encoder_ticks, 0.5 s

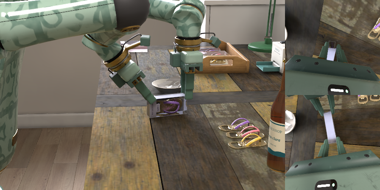R joints 118 -3 -109 108 -151 89 81, 497 98 815, 58 16 -80, 26 -97 -1, 25. L joints 106 26 -91 83 -125 107 33, 601 125 815, 0 0 -100, 17 -98 0, 25. Torso joints 165. Camera 423 -1090 1196, 5 95 -30, 100 -5 -1
3391,2014,803,3282,335,3056,2966,25,3255,2343,1011,2993,628,3264,2426,25,165

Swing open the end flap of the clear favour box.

3389,2016,803,3282,336,3049,2961,18,3262,2338,1002,2985,638,3258,2363,19,165
